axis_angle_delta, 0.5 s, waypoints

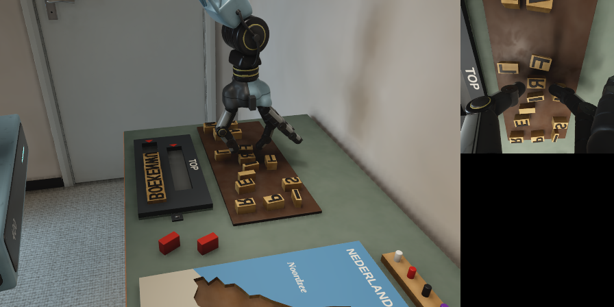R 655 293 56, 5 0 -100, 98 -17 5, 43, tips 0 -34 175, 30 123 159, 0 32 177, -30 123 158. Camera 285 -516 536, 32 81 -50, 93 -37 1

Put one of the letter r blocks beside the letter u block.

position: -0.1 -0.1 -2.4; rotation: -0.69 0.65 0.33 0.4; gripper: 4.3; thumb: 0.0 0.1 0.0; index: 0.0 0.2 -0.2; middle: 0.0 0.0 0.0; ring: 0.0 0.2 -0.2
